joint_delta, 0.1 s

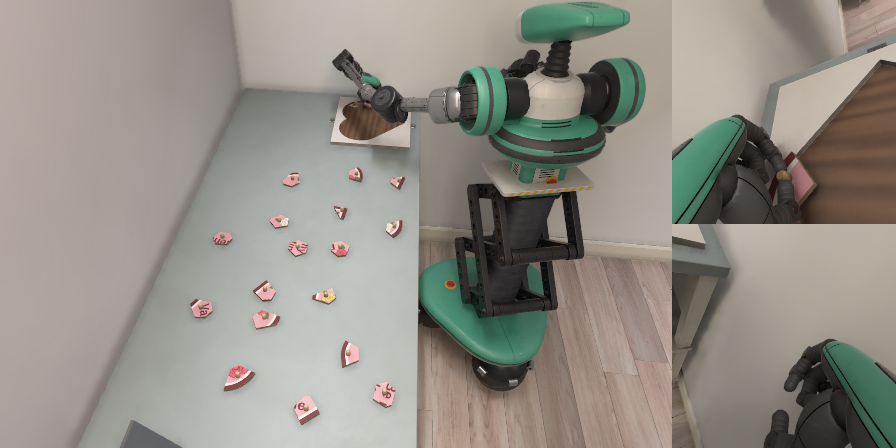R joints 44 31 -45 123 30 -88 34, 462 -39 886, 1 0 -100, 91 41 1, 11, tips 18 29 106, 17 66 108, 6 43 74, -10 40 66, -21 39 59. L joints 61 46 -28 46 89 -94 -89, 560 412 843, 0 -5 -100, -23 97 -5, 1, tips 18 -35 106, 18 -57 108, 6 -44 67, -10 -42 59, -22 -40 54. Torso joints 223. Base. Camera -1191 788 1942, 70 -10 -70, -13 -99 0

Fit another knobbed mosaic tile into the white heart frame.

R500500500500500500500501t500500500i500500500m500500500r500500499l500500500 L497501501502501501500499t500498499i500502499m500500500r500500500l500500500 B500500500
